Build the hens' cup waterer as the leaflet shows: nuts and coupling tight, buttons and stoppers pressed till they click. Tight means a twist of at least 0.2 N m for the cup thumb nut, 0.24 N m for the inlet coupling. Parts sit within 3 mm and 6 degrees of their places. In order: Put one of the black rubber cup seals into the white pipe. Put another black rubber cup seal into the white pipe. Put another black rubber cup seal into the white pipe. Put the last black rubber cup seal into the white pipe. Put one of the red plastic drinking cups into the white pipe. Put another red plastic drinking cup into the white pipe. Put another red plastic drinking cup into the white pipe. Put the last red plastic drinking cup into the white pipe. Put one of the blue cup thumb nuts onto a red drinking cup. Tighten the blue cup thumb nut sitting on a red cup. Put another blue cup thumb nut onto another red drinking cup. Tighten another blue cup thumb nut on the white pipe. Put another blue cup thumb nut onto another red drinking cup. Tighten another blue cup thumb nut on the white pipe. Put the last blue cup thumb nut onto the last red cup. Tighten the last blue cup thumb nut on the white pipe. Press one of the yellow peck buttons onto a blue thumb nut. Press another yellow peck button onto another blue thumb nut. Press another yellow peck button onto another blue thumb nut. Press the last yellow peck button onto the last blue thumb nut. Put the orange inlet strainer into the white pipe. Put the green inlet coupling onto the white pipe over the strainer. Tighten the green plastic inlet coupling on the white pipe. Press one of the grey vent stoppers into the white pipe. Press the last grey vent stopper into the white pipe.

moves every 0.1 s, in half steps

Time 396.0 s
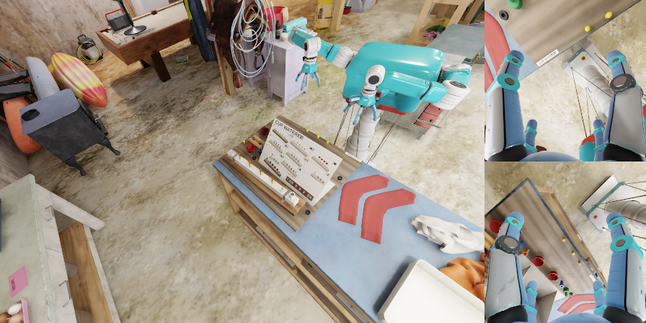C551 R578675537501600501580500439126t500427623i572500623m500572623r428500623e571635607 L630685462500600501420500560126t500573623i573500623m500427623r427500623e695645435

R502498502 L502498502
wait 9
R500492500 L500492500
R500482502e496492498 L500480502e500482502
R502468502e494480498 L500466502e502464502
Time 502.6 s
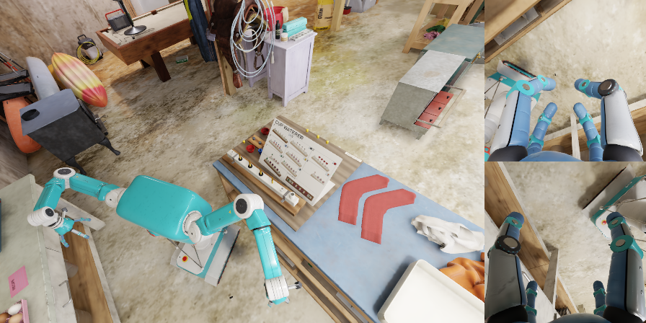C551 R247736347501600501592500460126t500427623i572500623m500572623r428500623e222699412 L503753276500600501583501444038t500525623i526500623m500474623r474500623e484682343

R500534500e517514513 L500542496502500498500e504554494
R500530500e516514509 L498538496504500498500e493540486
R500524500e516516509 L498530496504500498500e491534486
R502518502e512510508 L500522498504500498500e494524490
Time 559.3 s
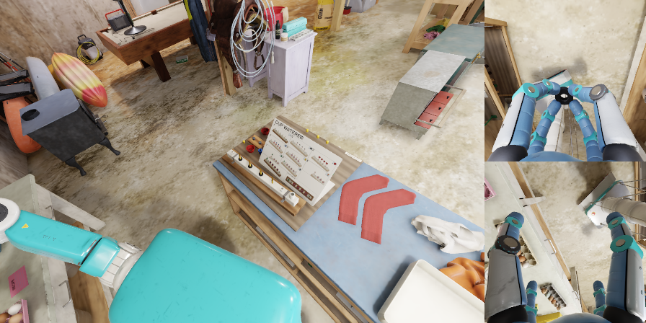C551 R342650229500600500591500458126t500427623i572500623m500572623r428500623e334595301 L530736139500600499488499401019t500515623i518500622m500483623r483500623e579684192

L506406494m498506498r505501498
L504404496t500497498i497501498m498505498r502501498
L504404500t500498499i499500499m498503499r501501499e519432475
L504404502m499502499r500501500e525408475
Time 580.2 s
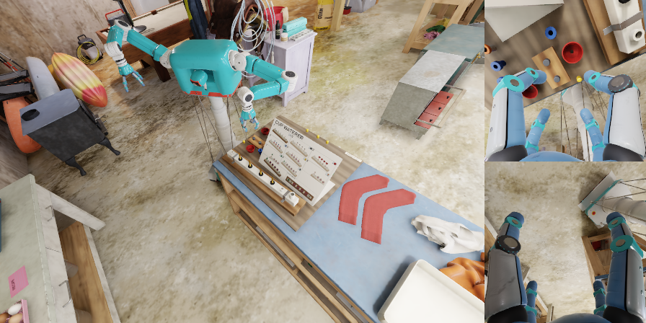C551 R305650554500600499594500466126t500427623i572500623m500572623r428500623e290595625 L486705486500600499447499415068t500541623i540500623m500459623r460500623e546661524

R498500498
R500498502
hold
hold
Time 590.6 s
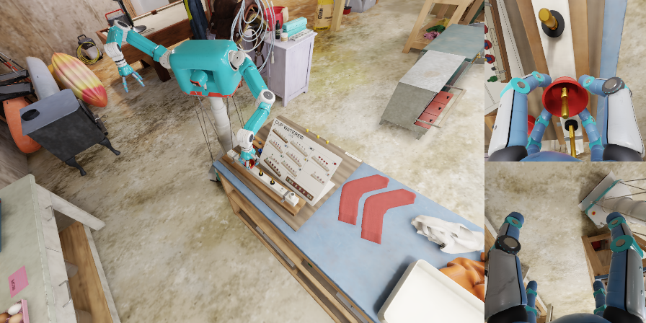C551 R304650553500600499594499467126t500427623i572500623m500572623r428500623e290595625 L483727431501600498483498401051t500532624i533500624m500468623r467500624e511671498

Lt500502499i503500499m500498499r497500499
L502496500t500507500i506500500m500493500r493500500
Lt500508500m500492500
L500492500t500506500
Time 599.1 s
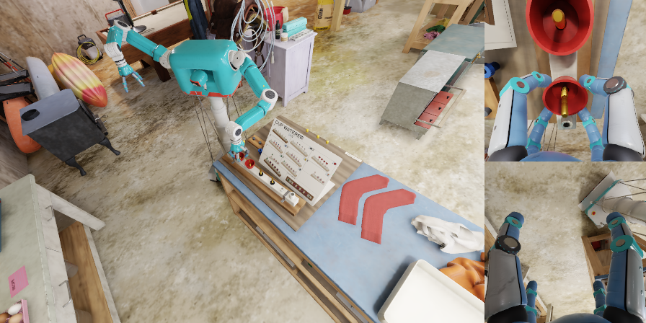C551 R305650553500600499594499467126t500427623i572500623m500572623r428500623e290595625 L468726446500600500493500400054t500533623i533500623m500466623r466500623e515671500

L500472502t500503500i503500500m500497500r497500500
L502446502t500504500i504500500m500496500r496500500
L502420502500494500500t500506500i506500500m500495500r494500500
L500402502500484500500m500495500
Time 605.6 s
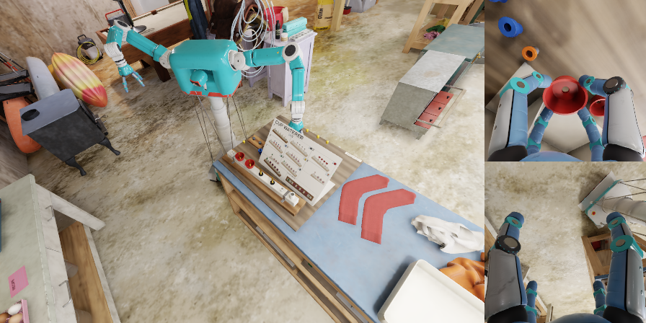C551 R305650553500600499594500467126t500427623i572500623m500572623r428500623e290595625 L553723476500600500575500566052t500533623i532500623m500467623r467500623e553627535

L498392504
L496392506
L492394512
L487396519
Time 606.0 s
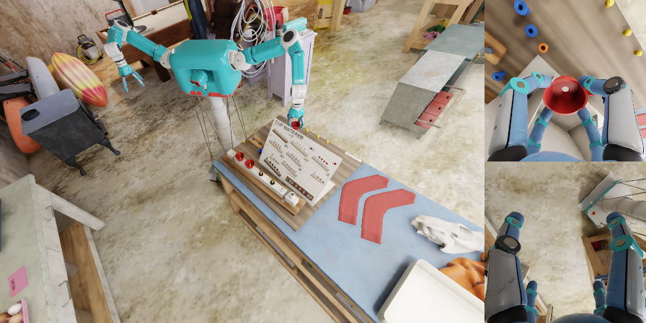C551 R305650553500600499594500467126t500427623i572500623m500572623r428500623e290595625 L552700478500600500575500566052t500533623i532500623m500467623r467500623e552614543

L477398525e494458546
L471402529
L467408535
L466416539
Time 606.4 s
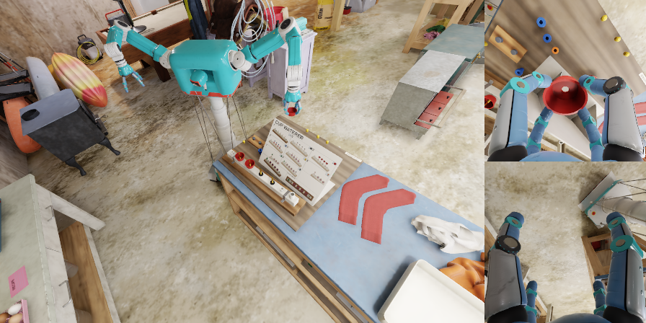C551 R305650553500600500594500467126t500427623i572500623m500572623r428500623e290595625 L546678484500600500575500566052t500533623i532500623m500467623r467500623e550605553

L471432533
L479452523
L488476512
hold
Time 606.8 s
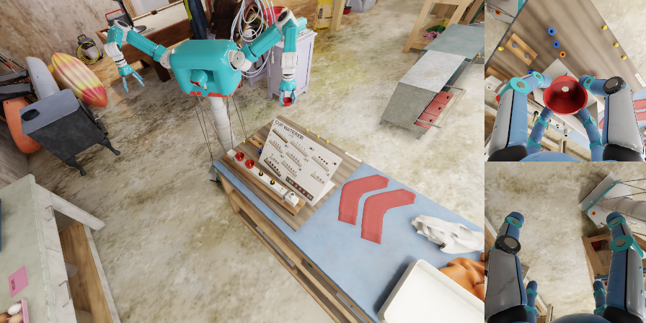C551 R305650553500600499594500467126t500427623i572500623m500572623r428500623e290595625 L541668489500600500575500566052t500533623i532500623m500467623r467500623e548600560

L500498500
hold
hold
B507500496
B519500488
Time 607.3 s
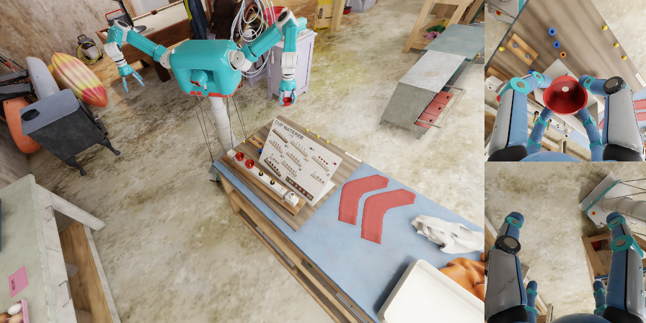C551 R304650553500600499594499467126t500427623i572500623m500572623r428500623e289595624 L541667488500600500575500566052t500533623i532500623m500467623r467500623e547600558

B532499478
L494500488 B543499469
B551499464
R500498500 L500498498 B558499458
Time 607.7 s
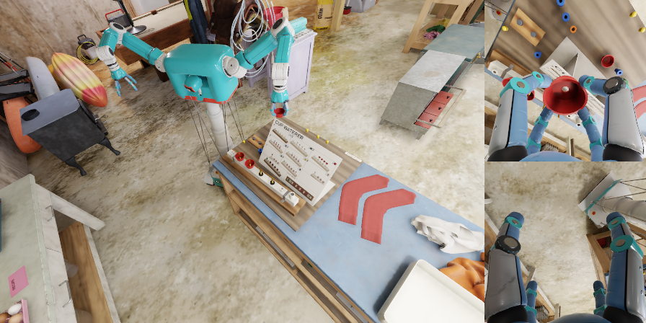C551 R295650544500600499592499460126t500427623i572500623m500572623r428500623e285595616 L526667462500600500580500560052t500533623i532500623m500467623r467500623e538600532

R502496504 B561498457
B561497458
B557497461
B550497468
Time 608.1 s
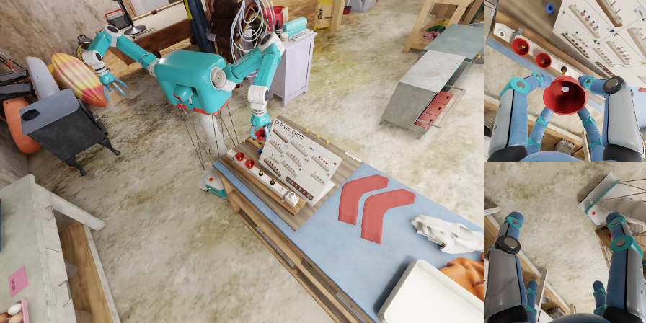C551 R280650535500600500586499448126t500427623i572500623m500572623r428500623e280595608 L499668424500600501587500550052t500533623i532500623m500467623r467500623e520600493

B540496479
L504496506 B528495491
R502498506 L504496508 B516494502
B501493504
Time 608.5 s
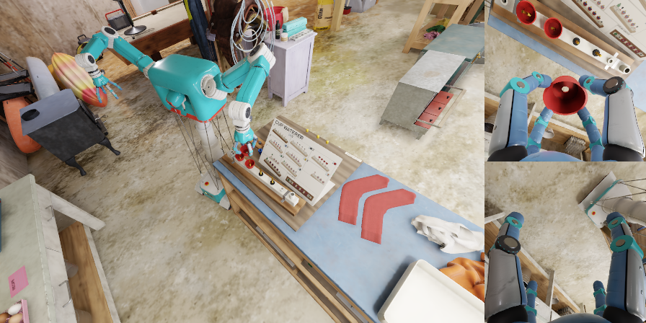C551 R273650531501600500582499443126t500427623i572500623m500572623r428500623e278595605 L484668407500600501590499544052t500533623i532500623m500467623r467500623e510600474

L506496508 B486493489
B474496458
R504496510 L500496506 B465498432
L496498500 B460498421
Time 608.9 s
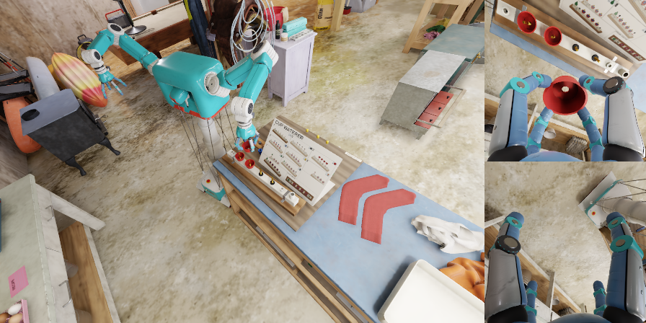C551 R279650545500600499580500440126t500427623i572500623m500572623r428500623e286595617 L485668412500600500591500540052t500533623i532500623m500467623r467500623e512600478

R498498502 L498498498 B461497422
B468497428
B478496442
B488496467
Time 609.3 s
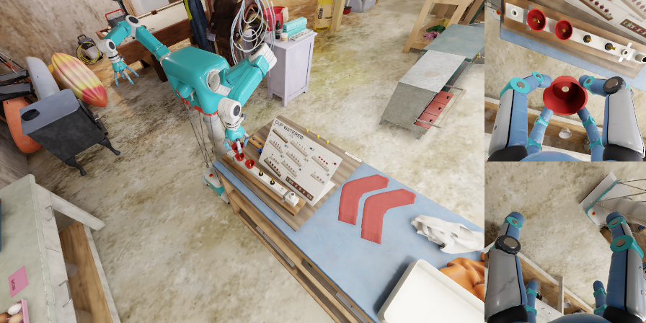C551 R287650571500600499572499430126t500427623i572500623m500572623r428500623e304596643 L474667412500600500596500528052t500533623i532500623m500467623r467500623e508600472

R496500492 L498498496 B486497498
L506500498 B475497524
B465498538
R513492514 L513492516 B462500541
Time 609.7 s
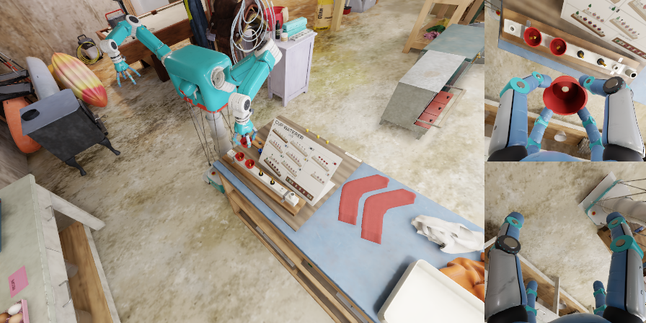C551 R292650572500600500575500434126t500427623i572500623m500572623r428500623e305595644 L488668423500600501594500533052t500533623i532500623m500467623r467500623e520600487

R502496504 B466502544
R496500488 B474501538
B487500519
R496500502
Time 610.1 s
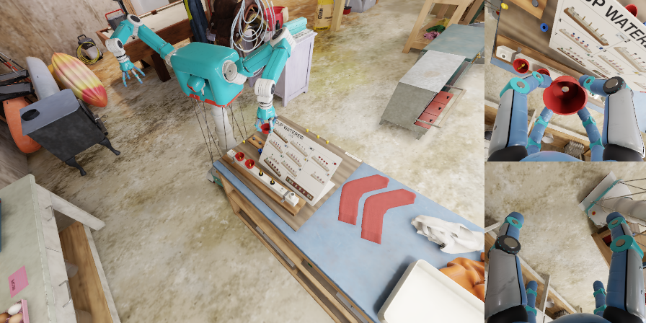C551 R301649568500600499581500441126t500427623i572500623m500572623r428500623e306594641 L510668440500600500591500542052t500533623i532500623m500467623r467500623e535600506

L492496500
hold
hold
R502496504 L502496502
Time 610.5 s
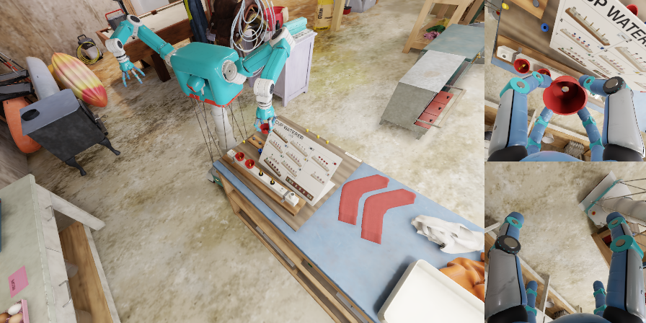C551 R300650569500600499581500441126t500427623i572500623m500572623r428500623e306595641 L509668440500600500591500542052t500533623i532500623m500467623r467500623e535600506

hold
hold
hold
R502498502
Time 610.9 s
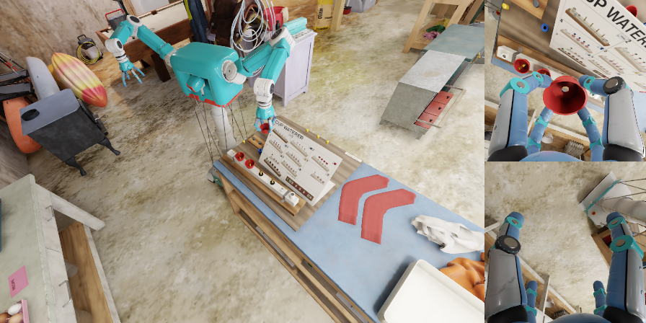C551 R300650568500600499581500442126t500427623i572500623m500572623r428500623e306595641 L509668440500600500591500542052t500533623i532500623m500467623r467500623e535600506

B500500500
R500498502 L496510492500506500500
L489530480500514500500
L485550467500526500500
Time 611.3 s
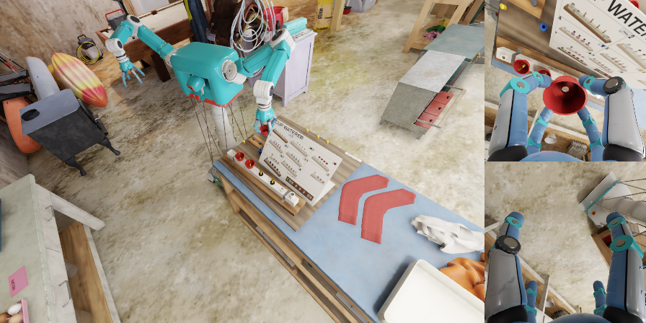C551 R300650569500600499581499442126t500427623i572500623m500572623r428500623e306595641 L508671438500600500593500538052t500533623i532500623m500467623r467500623e535602504

L480564457500536500500
L476570453498540500500
L476572453498542500500
L476572451498542500500
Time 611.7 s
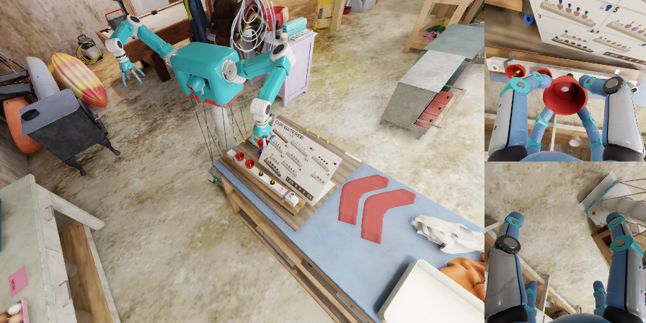C551 R300650568500600499581499442126t500427623i572500623m500572623r428500623e306595641 L503686428500600500600500509052t500533623i532500623m500467623r467500623e534612490

L476574451498542500500
L476572453498542500500
L478568455498542500500
L483554465498534500500
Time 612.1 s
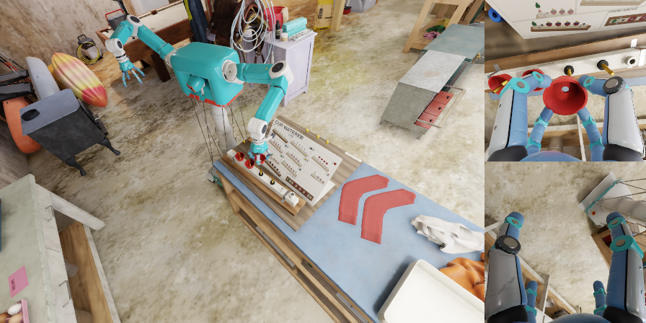C551 R300650568500600499581499442126t500427623i572500623m500572623r428500623e306595641 L498703418499600500597501477052t500533623i532500623m500467623r467500623e530626478

L487538475500522500500
L493520486500512498500
hold
L500498502498500500500
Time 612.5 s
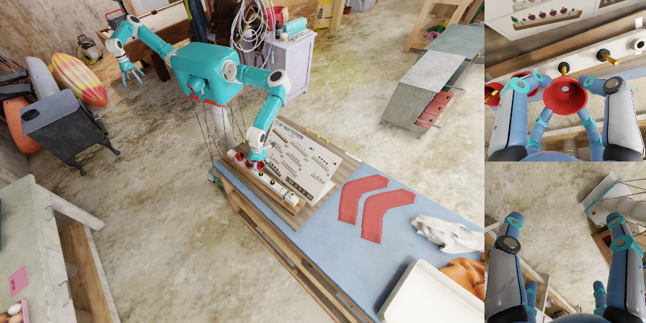C551 R300650568500600499581499442126t500427623i572500623m500572623r428500623e306595641 L496709414500600501594500466052t500533623i532500623m500467623r467500623e528632475

L500496502
hold
L506506506
L510518512
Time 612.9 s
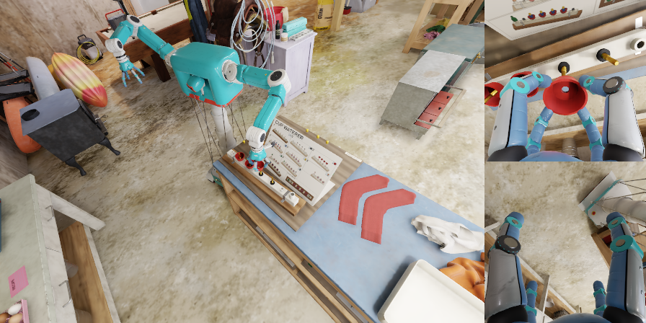C551 R300650568500600499581499442126t500427623i572500623m500572623r428500623e306595641 L496710415500600500594500466052t500533623i532500623m500467623r467500623e528632475

L508524510
L504522504
L500524502
L500528500
